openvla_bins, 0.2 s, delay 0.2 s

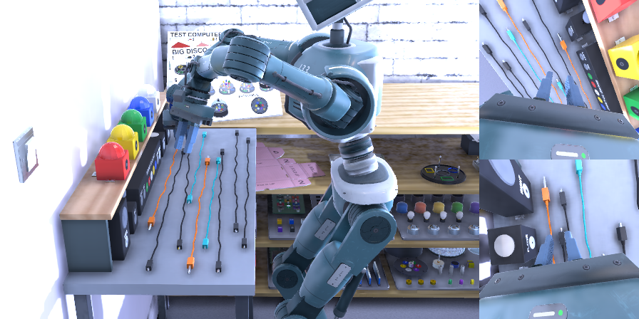R -192 -72 2042, -2 60 80, 100 -3 5, 23. L -148 -34 1597, -26 95 16, -74 -31 59, 26. Base. Camera 780, -1 -92 -39

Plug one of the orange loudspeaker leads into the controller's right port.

128 128 128 128 128 128 54 118 151 123 126 99 127 61 128 128 128
